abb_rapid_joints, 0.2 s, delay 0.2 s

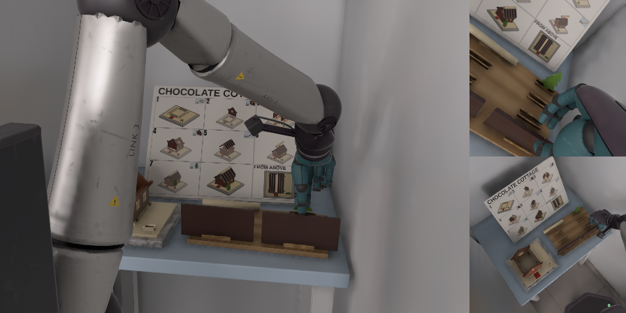R joints 27 16 -9 98 38 40 -60, 517 -222 100, 1 0 -100, 100 1 1, 22, tips 15 28 125, 24 66 126, 7 65 126, -10 41 66, -21 39 60. Torso joints 559. Base. Camera -307 -244 430, 94 18 -28, 19 -98 2
MoveAbsJ [27.5,16.2,-8.8,98.3,37.8,39.8,-59.8], vmax, fine, tool0;
g_MoveTo 22.2;
Set_thumb [14.7,28.3,124.6];
Set_index [23.5,65.5,125.5];
Set_middle [6.8,65.4,125.5];
Set_ring [-9.6,40.6,65.9];
Set_little [-21.3,39.0,59.7];
Set_torso [559.3];
Set_base [0.0,0.0,0.0];

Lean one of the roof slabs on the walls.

MoveAbsJ [28.2,18.2,-7.7,100.2,39.9,36.9,-62.6], vmax, fine, tool0;
g_MoveTo 10.5;
Set_thumb [14.7,34.3,124.6];
Set_index [23.5,60.5,125.5];
Set_middle [6.8,59.4,125.6];
Set_little [-21.2,39.0,59.8];
